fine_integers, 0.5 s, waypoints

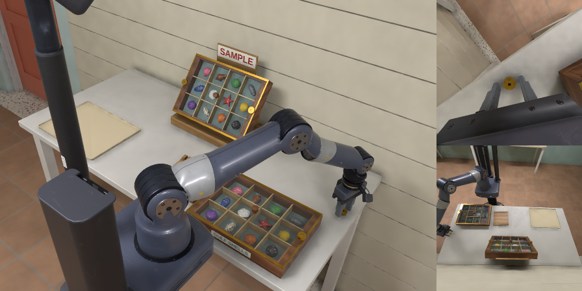R 618 -311 818, 0 0 -100, -95 30 0, 42. Base. Camera -450 -535 1840, 64 46 -61, 60 -80 3
61818,-31133,81825,-18536,25349,-82,4235,0,0,0

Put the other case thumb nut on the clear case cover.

61821,-31102,81747,-18390,25418,-114,1735,-4,-95,0
